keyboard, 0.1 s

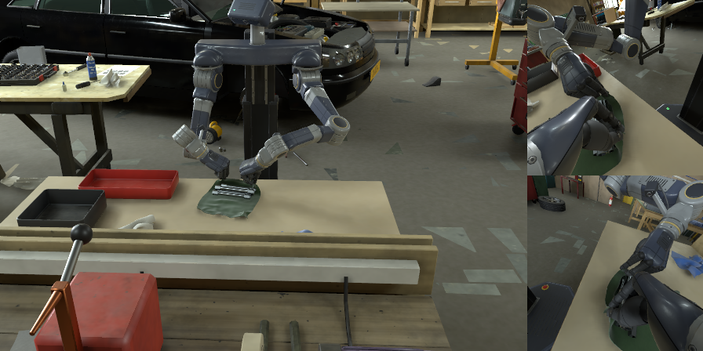R -169 871 1847, 9 94 32, 96 0 -29, 0, tips 15 38 125, 17 51 126, 6 45 63, -10 43 56, -22 42 51. L -51 873 1812, 7 94 34, 96 3 -28, 0, tips 15 -40 125, 24 -49 125, 5 -50 125, -10 -43 56, -22 -42 51. Base. Camera 1744, 0 43 90, 100 1 0

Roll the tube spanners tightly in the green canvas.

R> a1 r1 s4 i2 l1 L> a1 r1 s4 i2
